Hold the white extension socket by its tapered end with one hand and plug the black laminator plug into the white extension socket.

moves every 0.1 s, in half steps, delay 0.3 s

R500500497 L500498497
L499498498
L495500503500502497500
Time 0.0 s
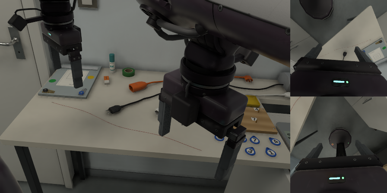C533 R528573316500600500567500426110e548507243 L458576379500600500433500574110e397509334

R499498496 L490502510503504493500
L484504519504506488500
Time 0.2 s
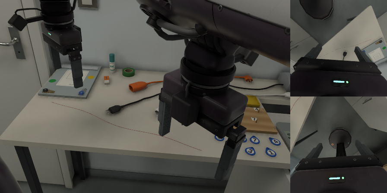C533 R528573316500600500567500426110e548507243 L458576380500600500433500574110e397509334

L481508528504508485500e460536513
L481514536506512481500e455548520
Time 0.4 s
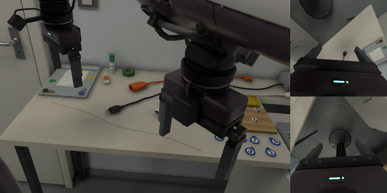C533 R528573316500600500567500426110e548507243 L458577381502600501434501575110e395510334

L482522540508516480500e451558520
L485530540509520479500e451568525
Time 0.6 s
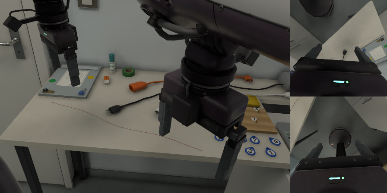C533 R528573316500600500567500426110e548507243 L455578385510599502438505578110e391514335

L493540542511524477500e455578530
L505548541511528477500e462586537
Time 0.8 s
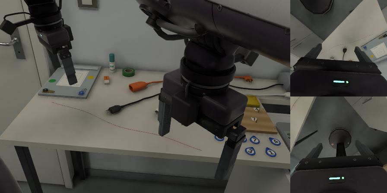C533 R528573316500600500567500426110e548507243 L453580389516599504442507581110e385520337

L519554538512530479500e474590543
L538556532515534480500e486592546
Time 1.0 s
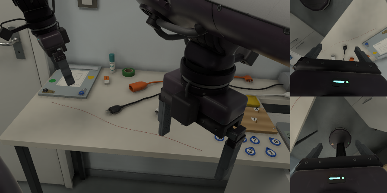C533 R528573316500600500567500426110e548507243 L452586395528596505453509588110e380529340

L556556527519538482500e500596552
L571552521521540485500e514586554
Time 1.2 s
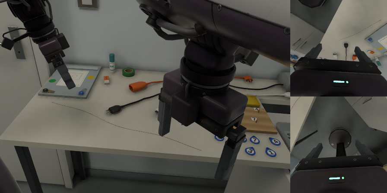C533 R528573316500600500567500426110e548507243 L455592400536593506465508593110e376539345

L583546513522542489500e529578558
L591538507524542493500e542566559
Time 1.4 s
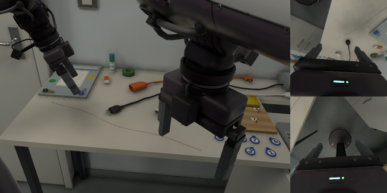C533 R528573316500600500567500426110e548507243 L460597402542591506476505597110e376549350

L596528500527542493500e548552554
L593518496528540495500
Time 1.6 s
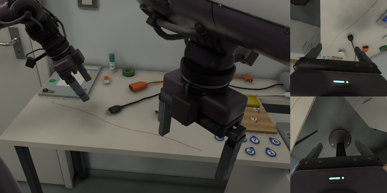C533 R528573316500600500567500426110e548507243 L469603404547588506492497600110e379558356

L585510491527536496500e551534540
Re499500506 L575504488523532498500e550520536
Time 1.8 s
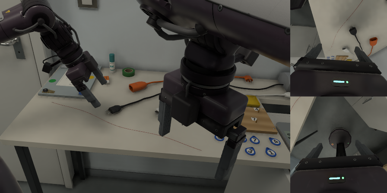C533 R528573316500600500567500426110e548507243 L479606405550586507508487599110e384564362

L565500488522528499500e545512532
L555494491520522501500e539506527
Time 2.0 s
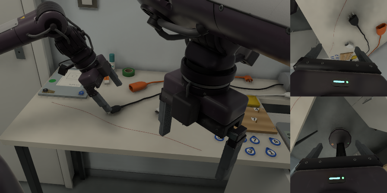C533 R528573316500600500567500426110e548507243 L489608404552585508522477595110e390568367

L537498491516516501500e528502519
L521496495510508500500
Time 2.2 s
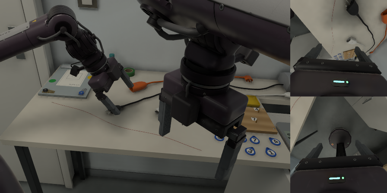C533 R528573316500600500567500426110e548507243 L497608404553584509532470590110e394569370

L508496494
hold
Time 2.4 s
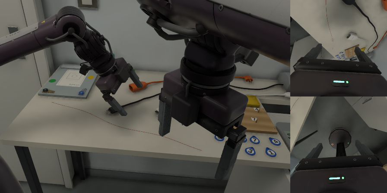C533 R528573316500600500567500426110e548507243 L501608403553584511538465585110e398569372

L499498498500500500500
hold
